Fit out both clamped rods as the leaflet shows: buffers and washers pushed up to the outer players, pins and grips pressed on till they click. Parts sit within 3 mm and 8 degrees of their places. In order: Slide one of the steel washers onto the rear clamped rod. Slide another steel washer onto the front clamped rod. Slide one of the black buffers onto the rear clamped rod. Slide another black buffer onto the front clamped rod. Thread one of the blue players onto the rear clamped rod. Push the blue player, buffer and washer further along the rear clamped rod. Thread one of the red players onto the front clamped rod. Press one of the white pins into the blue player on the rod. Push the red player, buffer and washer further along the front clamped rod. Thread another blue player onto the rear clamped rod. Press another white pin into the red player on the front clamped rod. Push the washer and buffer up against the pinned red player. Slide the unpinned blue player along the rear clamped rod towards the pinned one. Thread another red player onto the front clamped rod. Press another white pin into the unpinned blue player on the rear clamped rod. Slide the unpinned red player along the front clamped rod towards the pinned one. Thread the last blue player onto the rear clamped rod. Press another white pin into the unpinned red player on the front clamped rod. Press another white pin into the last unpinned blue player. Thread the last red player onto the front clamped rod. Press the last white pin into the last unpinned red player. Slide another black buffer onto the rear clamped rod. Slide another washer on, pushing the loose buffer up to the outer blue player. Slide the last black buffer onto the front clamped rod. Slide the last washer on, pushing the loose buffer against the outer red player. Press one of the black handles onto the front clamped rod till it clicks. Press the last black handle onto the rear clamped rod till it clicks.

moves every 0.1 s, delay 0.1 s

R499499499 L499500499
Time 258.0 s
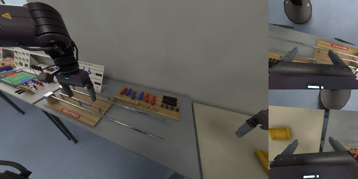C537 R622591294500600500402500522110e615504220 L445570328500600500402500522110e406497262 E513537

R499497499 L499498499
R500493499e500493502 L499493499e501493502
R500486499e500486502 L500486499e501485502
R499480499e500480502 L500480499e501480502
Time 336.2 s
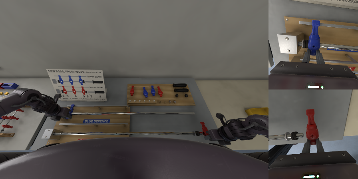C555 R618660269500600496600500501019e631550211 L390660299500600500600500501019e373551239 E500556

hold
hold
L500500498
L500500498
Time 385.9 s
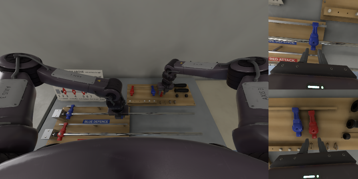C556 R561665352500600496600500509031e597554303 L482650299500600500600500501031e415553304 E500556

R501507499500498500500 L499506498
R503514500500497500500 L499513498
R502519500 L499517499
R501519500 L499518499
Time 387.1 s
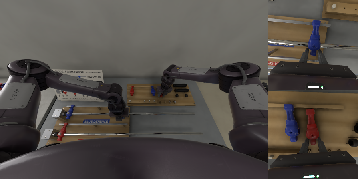C556 R562676352500600497599500512031e594560303 L481660299500600500600500501030e416558304 E500556

hold
hold
hold
L500499499500500500493
L500499499500500500504
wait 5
L489500499
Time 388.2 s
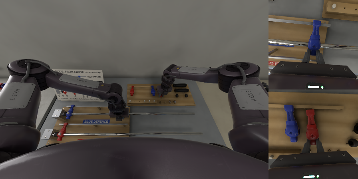C556 R562676352500600497599500512019e593560304 L481660299500600500600500501019e416558304 E500556

L477500499
L463499499
L453499499e457490473
L448500499e456488467
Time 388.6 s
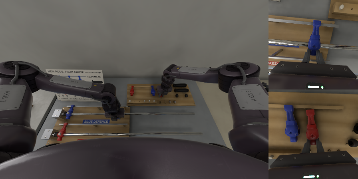C556 R562676352500600497599500512019e593560304 L469660299499600500600501501019e402556295 E500556

L448500499e459489463
L451499499e463491461
L456499499
L468499499
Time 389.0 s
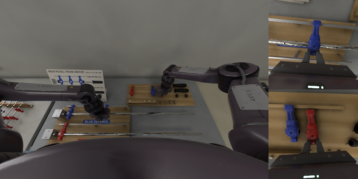C556 R562676352500600497599500512019e594561304 L448660299500600500600500501019e386552278 E500556

L480499499e487504479
L491499499
L497500499
hold
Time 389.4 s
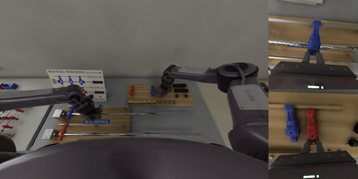C556 R562676352500600497599500512019e593561304 L440661299500600500600500501019e382553272 E500556

hold
L501499499
hold
hold
L502498498
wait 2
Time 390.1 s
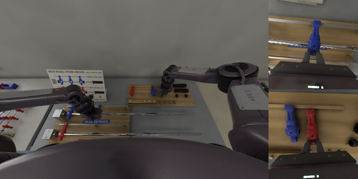C556 R562676352500600497599500512019e594561304 L440660299499600500600501501019e382553272 E500556

hold
hold
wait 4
L493499498
L484499498
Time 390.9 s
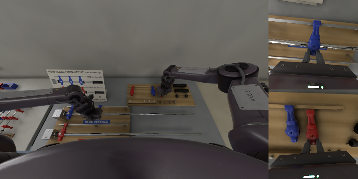C556 R562676352500600497599500512019e593561304 L439660298500600500600500501019e381553271 E500556

L480499498
R500499498 L482499498
L486499498
L491499498
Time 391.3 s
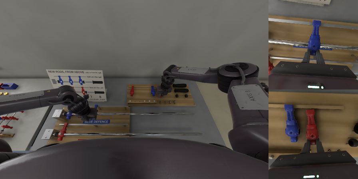C556 R562676352500600497599500512019e594561304 L432660299500600500600500501019e378553264 E500556

hold
hold
hold
L499499498
R501498499 L498499498500500500512
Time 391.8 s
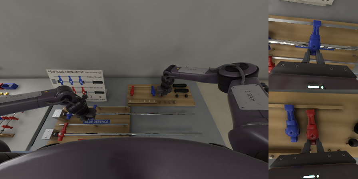C556 R562676352500600497599500512019e594561304 L431660299500600500600500501019e378552263 E500556

R501491499
R501481498
R505471496
R511466492
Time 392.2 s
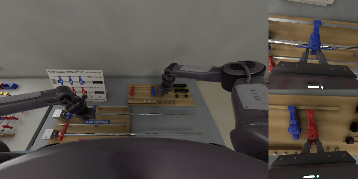C556 R563669352500600497599500512019e597556303 L430660298500600500600500501031e378552262 E500556

R525474486 L501499500
R538487478500501500500
R547495473500502500500
R549497473500502500500 L501497499
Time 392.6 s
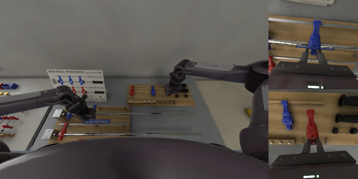C556 R578661344501600497599500511019e611551293 L430660299500600500600500501031e378552262 E500556

R548499472 L500488499
R547498473499501500500 L502477500
R548498473499502500500 L510472503
R548499473500502500500 L520474507500500500493
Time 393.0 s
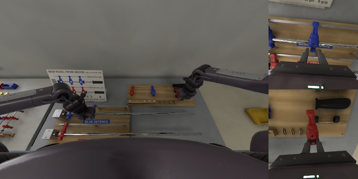C556 R602661331500600496600500508019e624550278 L433651300500600501600500501031e377551262 E500556

R548499472 L535484513
R547499471500502500500 L546495518e529495557
R540499465 L551500520
R531499457500502500500 L552500521
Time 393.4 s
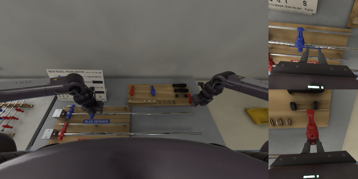C556 R620660317500600497600500506019e632549260 L453648308499600500600501501024e388548282 E500556

R518498450 L551500518
R507498445500502499500 L550500517
R501498444 L550501519
R499499444500502500500 L550501520
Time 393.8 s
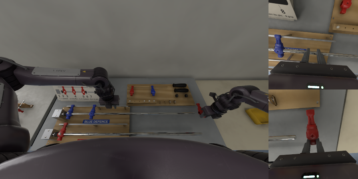C556 R624660296501600497600500503019e635552236 L473648316499600500600501501024e407551300 E500556

R499500445 L550503520e552503526
R498500447 L550505520
R493499454499501500500 L550507520
R486499464 L549509519
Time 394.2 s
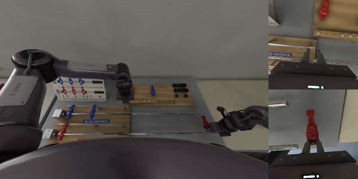C556 R623660274500600497600500501019e631552214 L495651326499600500600501501024e429553310 E500556

R484499479 L548510520
R486499491 L547513519
R492500497 L546515518
L541516516
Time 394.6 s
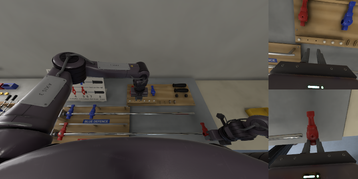C556 R618660268500600496600500501019e629550210 L517657334500600500600500501024e453558311 E500556

L527518511
R498498498 L512519504
R497498499501500500500 L501512501
L498503500
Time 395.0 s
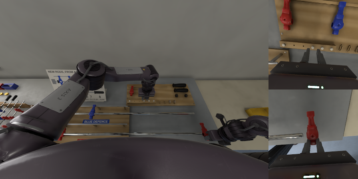C556 R617660268500600497600500501019e629550209 L524664338500600500600500501024e463563309 E500556

R499499499
hold
hold
hold
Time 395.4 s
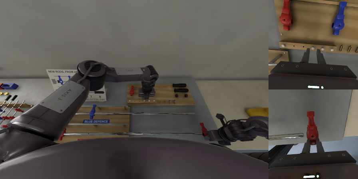C556 R617660268500600497600500501019e629550209 L524664338500600500600500501024e463563309 E500556

L498499499
L497499499
hold
hold
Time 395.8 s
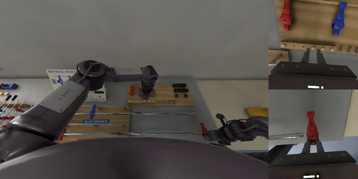C556 R617660268500600497600500501019e629550209 L524664338500600500600500501024e463563309 E500556

hold
L498508499
L498517499
L498517499
L499511499
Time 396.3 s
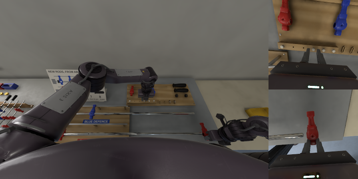C556 R617660268500600497600500501019e629550209 L524669338500600500600500501024e465566308 E500556

L499505498
hold
hold
L499499500500500500476
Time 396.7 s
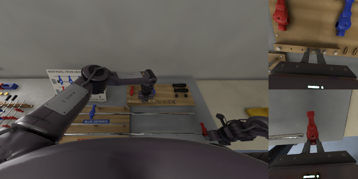C556 R617660268500600497600500501019e629550209 L524671338500600500600500501024e465567308 E500556

hold
hold
hold
hold
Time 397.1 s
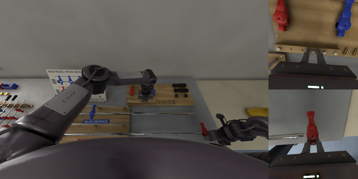C556 R617660268500600497600500501019e629550209 L524671338500600500600500501015e465567308 E500556

hold
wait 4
R496497500
R492496501
R492496501
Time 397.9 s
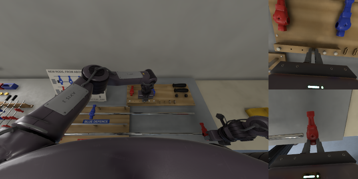C556 R616660269500600497600500501019e629550209 L524671338500600500600500501010e465567308 E500556

R494498500
R495499500
R495499499
R497499499
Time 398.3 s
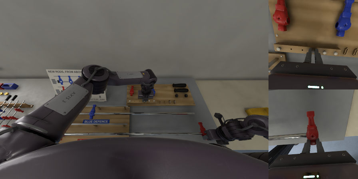C556 R614659269500600497600500501019e629550210 L524671338500600500600500501010e465567308 E500556

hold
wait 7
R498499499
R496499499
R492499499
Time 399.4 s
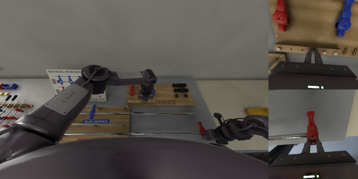C556 R613659269500600497600500501019e629550210 L524671338500600500600500501010e465567308 E500556

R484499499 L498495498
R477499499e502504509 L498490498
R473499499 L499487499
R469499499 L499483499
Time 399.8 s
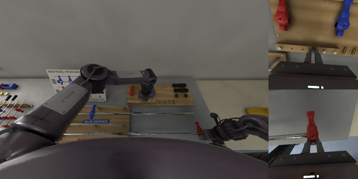C556 R604659269500600497600500501019e630551213 L524668338500600500600500501010e464565308 E500556

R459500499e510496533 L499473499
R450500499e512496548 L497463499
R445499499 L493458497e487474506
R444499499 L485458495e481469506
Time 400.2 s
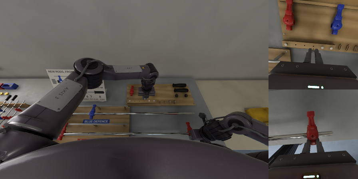C556 R587659269500600497600500501019e634551232 L523655338500600501600500501011e459557311 E500556

R444500499501500500500 L471468489
R444500499e486521580 L458481485
R443500499e473527582 L451491483
R443500498e461529581 L449496483
